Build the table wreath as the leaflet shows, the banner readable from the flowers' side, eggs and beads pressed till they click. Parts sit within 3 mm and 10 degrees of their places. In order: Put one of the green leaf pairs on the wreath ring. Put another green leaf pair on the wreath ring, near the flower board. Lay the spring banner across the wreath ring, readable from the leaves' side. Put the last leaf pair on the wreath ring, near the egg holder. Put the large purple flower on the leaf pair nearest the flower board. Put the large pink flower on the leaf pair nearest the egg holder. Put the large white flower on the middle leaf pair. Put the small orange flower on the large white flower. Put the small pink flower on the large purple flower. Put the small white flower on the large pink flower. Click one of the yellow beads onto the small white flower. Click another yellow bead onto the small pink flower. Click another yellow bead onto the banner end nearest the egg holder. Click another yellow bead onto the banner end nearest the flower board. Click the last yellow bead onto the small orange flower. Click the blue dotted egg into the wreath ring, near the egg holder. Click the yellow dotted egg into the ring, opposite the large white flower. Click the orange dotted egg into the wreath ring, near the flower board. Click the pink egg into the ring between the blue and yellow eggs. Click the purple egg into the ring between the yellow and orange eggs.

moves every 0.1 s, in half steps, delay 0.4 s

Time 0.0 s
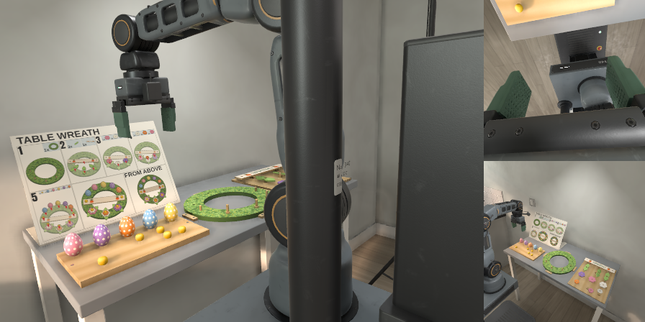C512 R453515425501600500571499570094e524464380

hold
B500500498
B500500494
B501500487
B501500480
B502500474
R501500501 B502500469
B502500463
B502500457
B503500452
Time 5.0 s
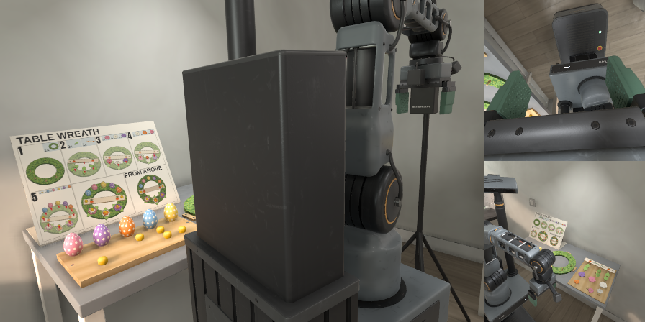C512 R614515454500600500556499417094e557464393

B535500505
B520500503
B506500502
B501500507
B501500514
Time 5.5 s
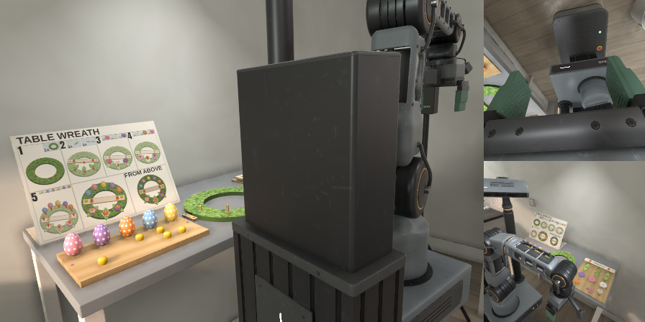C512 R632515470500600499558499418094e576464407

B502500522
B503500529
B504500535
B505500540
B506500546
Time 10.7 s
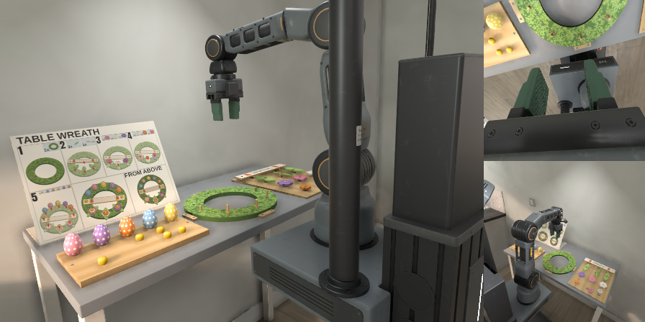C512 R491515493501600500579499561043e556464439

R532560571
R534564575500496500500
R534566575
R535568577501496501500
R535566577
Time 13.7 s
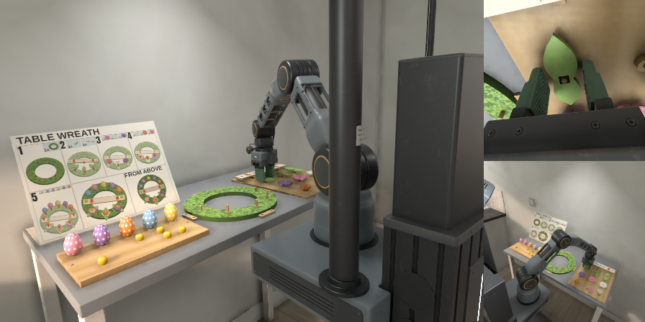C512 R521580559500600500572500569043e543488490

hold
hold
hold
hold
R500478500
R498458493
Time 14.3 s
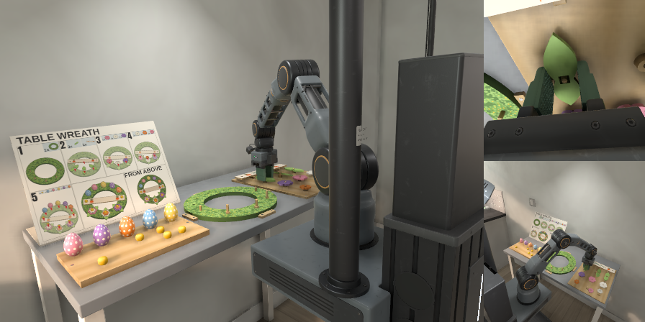C512 R521580559500600500572500569031e543488490

R493456458
R488468420
R484480400
R484490394
R484498394
R485498393
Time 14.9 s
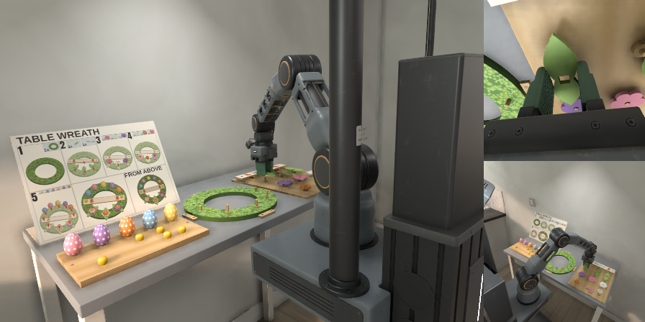C512 R521574556500600500572500569031e544483485

R484500392
R484502392
R482502393
R484504394
R485506393
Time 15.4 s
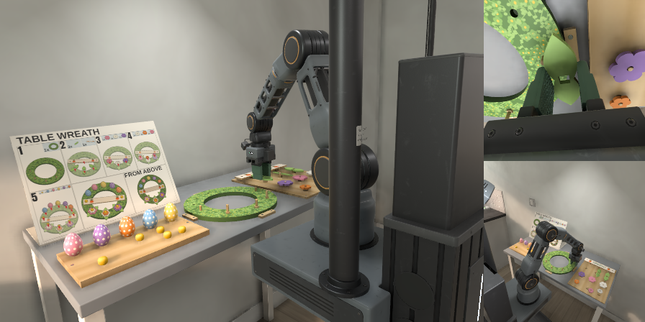C512 R517571528500600501572500569031e546471466

R485506396
R486506413
R489506435
R495504465
hold
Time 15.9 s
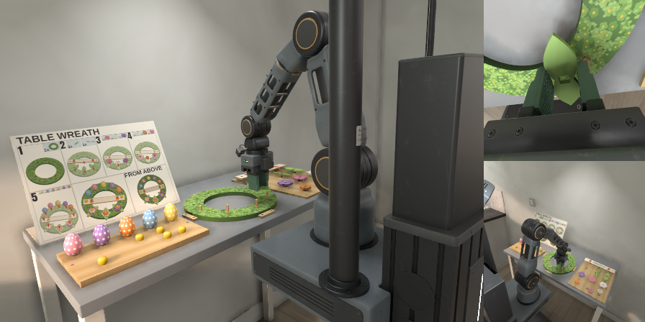C512 R512572499500600501572499569031e551466449

hold
hold
R500504500
R499508499
R499516499
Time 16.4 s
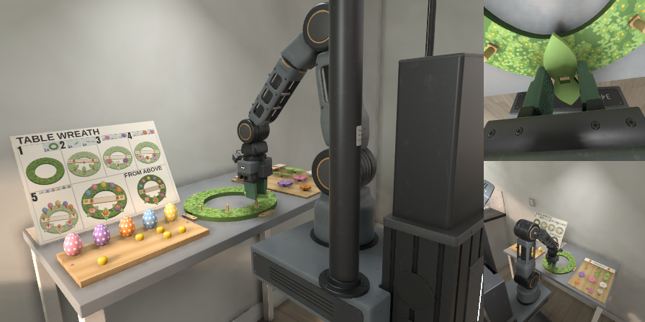C512 R510573485500600500572500569031e554465442

R500520500
R500524500
R501526499
R500524500
R500518500
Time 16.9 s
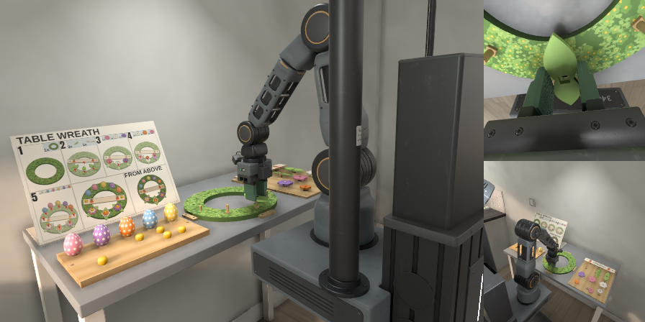C512 R510575485500600500572500569031e553465443

R500508500
R500502500
hold
hold
R500500500500500500512
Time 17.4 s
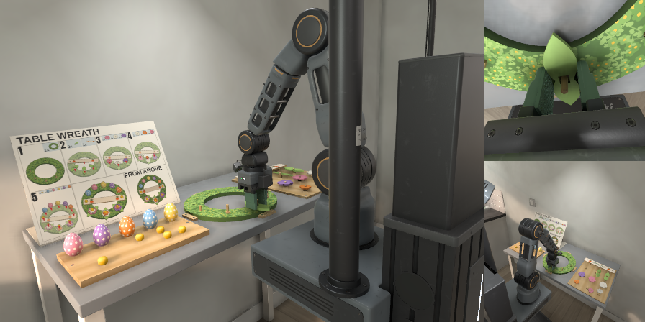C512 R510581485500600500572500569031e549466447

hold
hold
hold
hold
hold
hold
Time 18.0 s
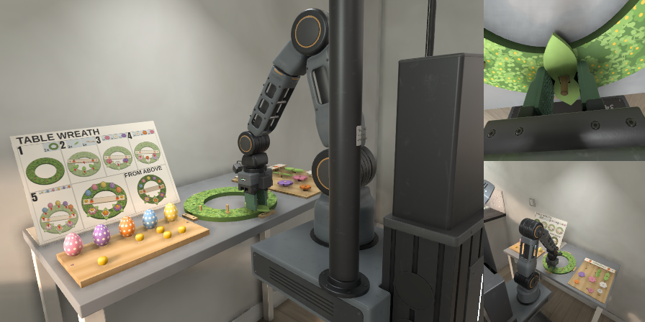C512 R510581484500600500572500569035e548466448

hold
R500470500
R503444508
R518448542
R534468578
R540484598
R543494600
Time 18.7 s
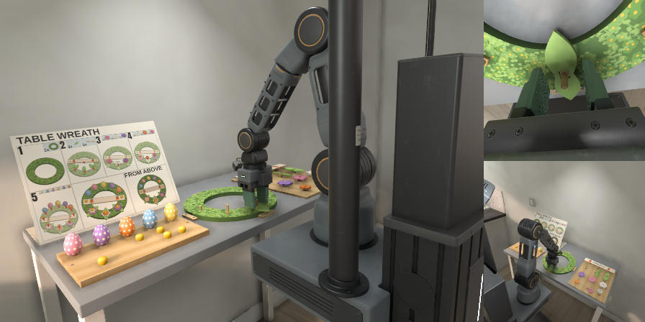C512 R510577485500600500572500569043e550465446

R544498605
R544500608
R544500605
R543502603
R544502605
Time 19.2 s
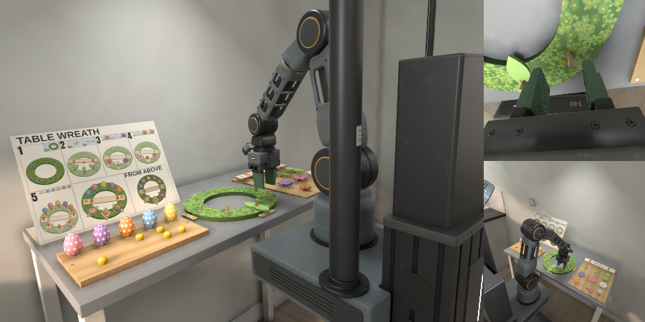C512 R519570506499600499572501569043e552466450

R544504605
R544504605
R543506603
R543506603
R543506603
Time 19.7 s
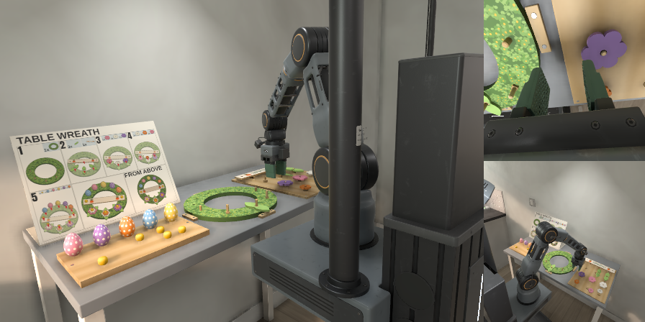C512 R531570535500600499572501569043e550471467

R543504603
R544506602
R544506602
R541506599
R535506585
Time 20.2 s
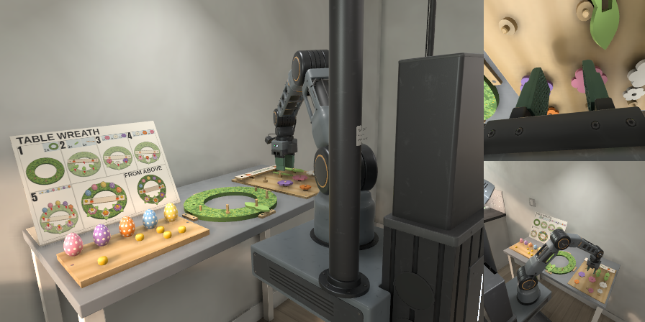C512 R542571562500600499572501569043e552482486

R528506564
R515504536
hold
hold
hold
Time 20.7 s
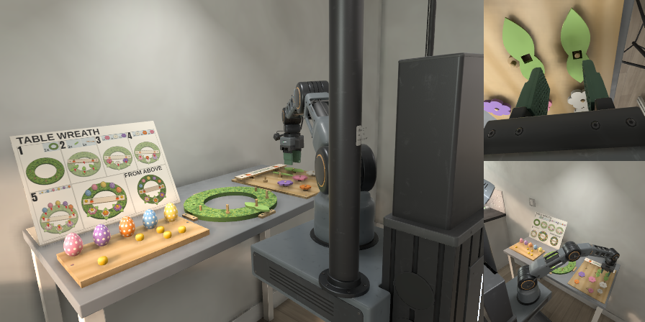C512 R553572587500600499572501569043e556502504

R499518501
R499534501
R497538500
R499532499
R500518500
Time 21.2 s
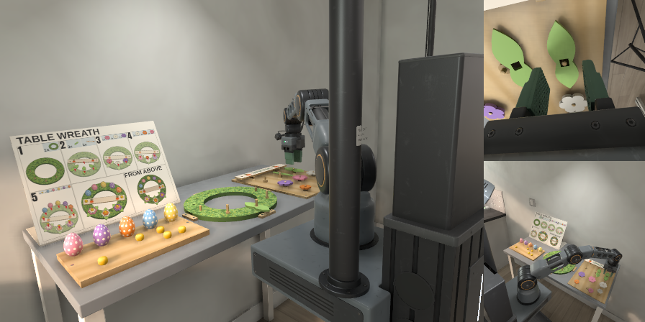C512 R554572590500600500572500569043e557508507

hold
hold
R500500500500500500479
hold
hold
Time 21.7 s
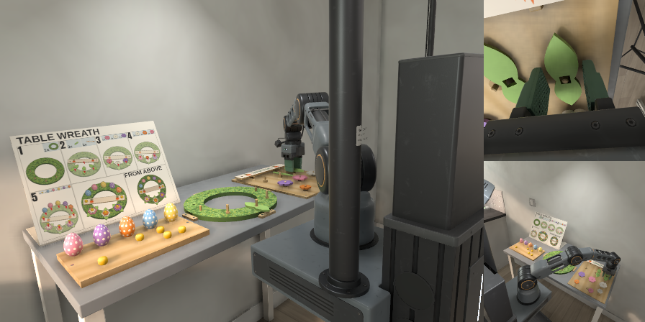C512 R554580591500600500572500569043e557511508

hold
hold
hold
hold
hold
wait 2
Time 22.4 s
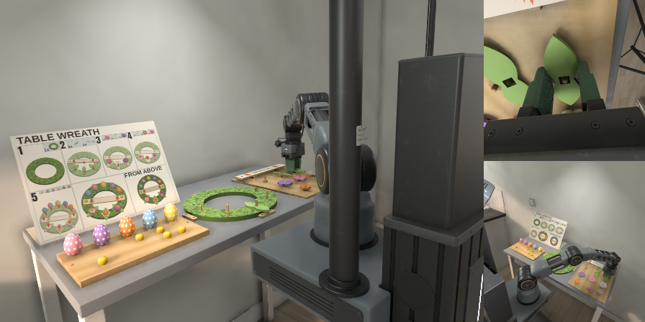C512 R554580591500600500572500569032e557511508

R500478500
R497458492500498500500
R483458460500488500500
R466472422500478500500
R459482401500474500500
R458490395499474499500
R458496395497472500500
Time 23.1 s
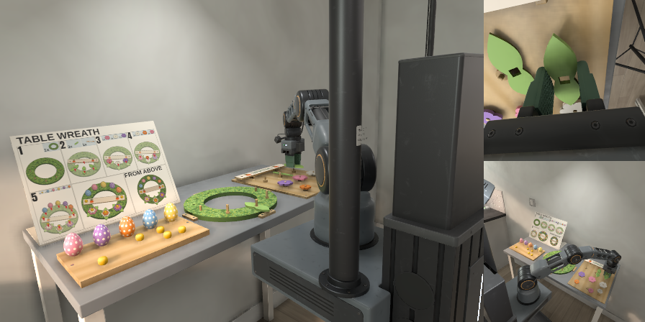C512 R553574589500600500571500570031e557509507

R456498395497472500500
R457500397497472500500
R457500397499472501500
R456502395500472500500
R456502395500472500500
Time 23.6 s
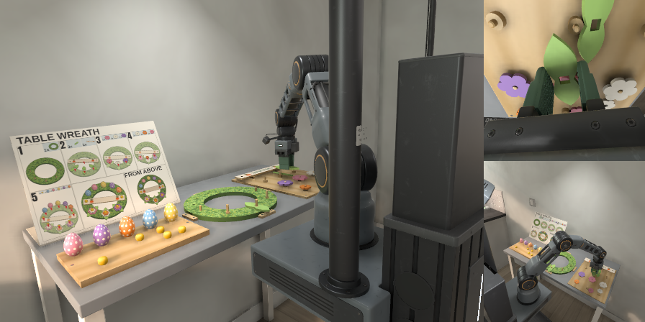C512 R542571562500600500552500586031e553485489

R457502397497472500500
R457502397497474500500
R457504397499472501500
R457504400499472501500
R465502415499478501500
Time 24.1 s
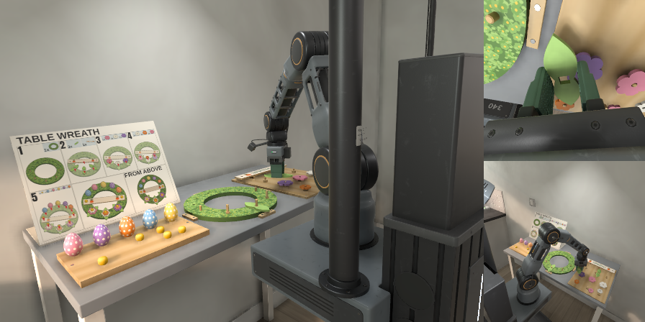C512 R531572534500600500527500596031e550473471

R472502436500484500500
R483500465499490499500
hold
R499500501499500501500
hold
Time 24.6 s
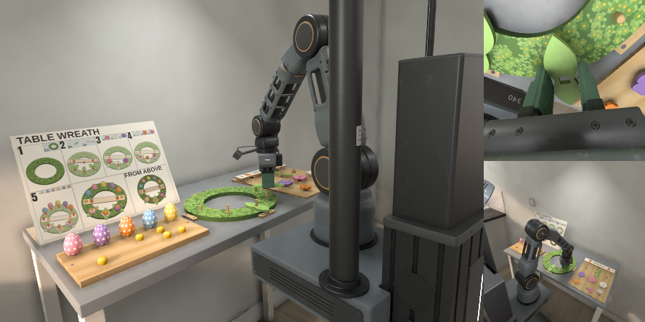C512 R520573508500600500505500600031e551467454

hold
R501504501
R503510500
R503516500
R500522500
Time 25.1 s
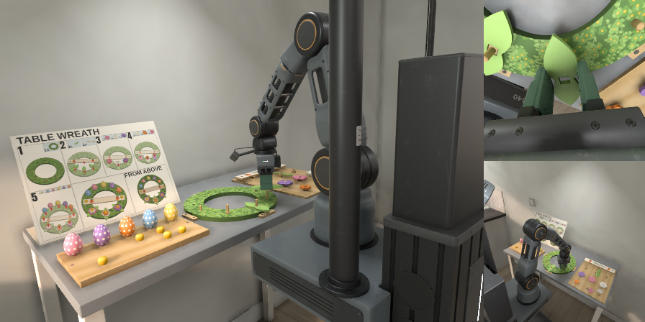C512 R519573506500600499502501600031e551466452

R500524500
R500526500
R500522500
R500518500
R500510500
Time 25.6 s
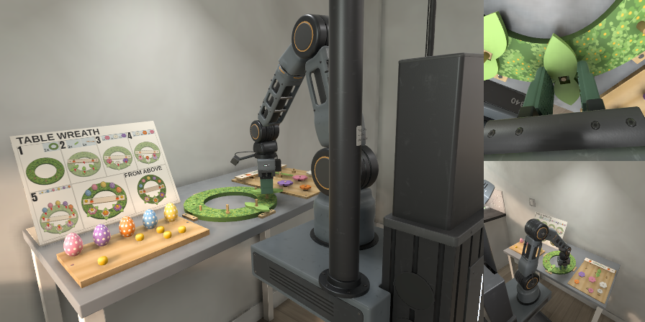C512 R519577506500600499502501600031e550467454

hold
hold
hold
R500500500500500500512
hold
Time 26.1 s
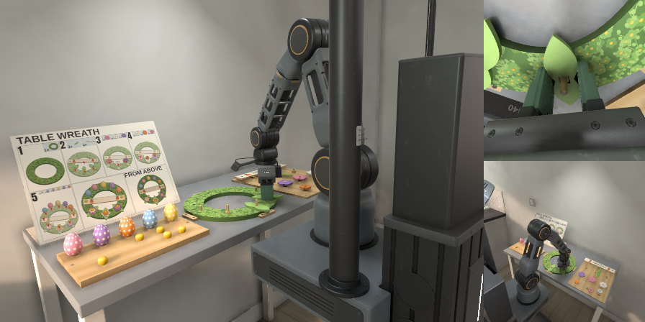C512 R519581506500600499502501600031e548468458

hold
hold
hold
hold
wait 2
R500470500
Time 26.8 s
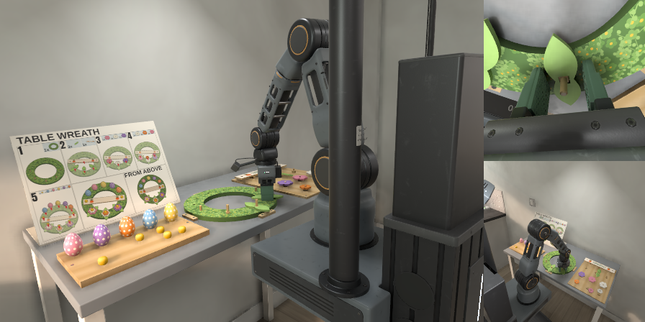C512 R519581506500600499502501600043e548468458

R502444507500498500510
R501448542501490501500
R500468579500480500500
R499484600499474499500
R501492605500472500500
R502498606500472500500
R502502606501472499500
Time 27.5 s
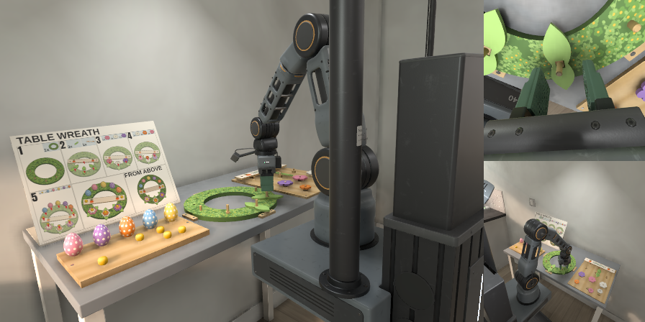C512 R520573509499600500499500600043e550467454

R501502608503472500500
R501502608501472501500
R501504605501474501500
R501504605503474500500
R501504605501472499500
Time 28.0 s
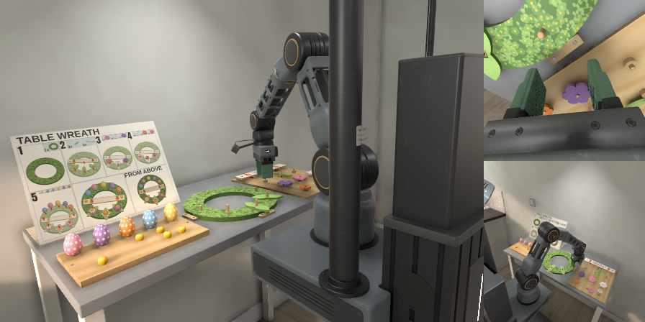C512 R520570537500600499473501596053e546474472

R501506605501472499500
R499506603501474501500
R499504598501476501500
R500504579501478501500
R499504562503482500500
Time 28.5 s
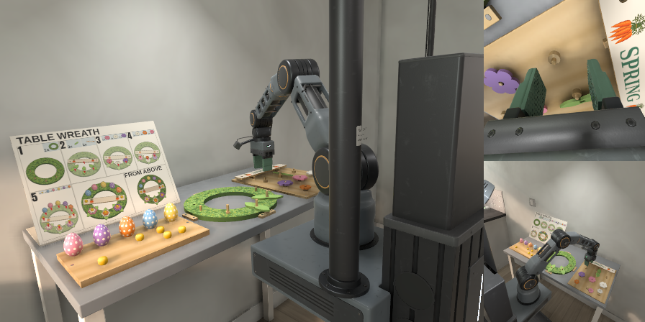C512 R520571566501600499450501586053e543489492

R498502540503490500500
R499504518
R500500503500500500500
hold
hold
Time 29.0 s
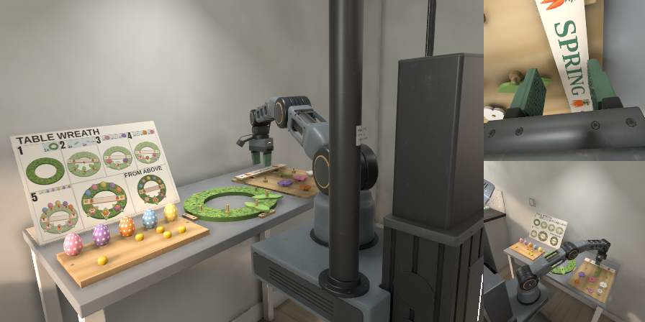C512 R520572589500600499432501573053e541516508

R493504496
R484508488
R482516484
R487528488
R493534496
